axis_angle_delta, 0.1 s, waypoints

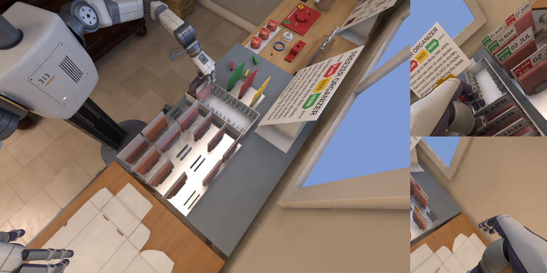R 450 -401 465, 0 0 -100, 100 0 0, 96, tips 15 -12 123, 21 106 124, 4 106 125, -13 107 122, -28 104 102. L 526 318 152, 8 -1 -100, -95 30 -8, 15, tips 15 -32 125, 24 -62 125, 6 -62 126, -10 -40 66, -21 -40 59. Base. Camera 730 -209 906, -12 33 -94, 93 37 1

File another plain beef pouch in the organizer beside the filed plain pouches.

right position: 0.0 0.0 0.0
left position: 0.0 0.1 1.4; gripper: 1.6; thumb: 0.0 0.0 0.0; index: 0.1 0.0 0.0; middle: 0.0 0.0 0.0; ring: 0.0 0.0 0.0; little: 0.0 0.1 0.1
base: 0.0 0.0 0.0
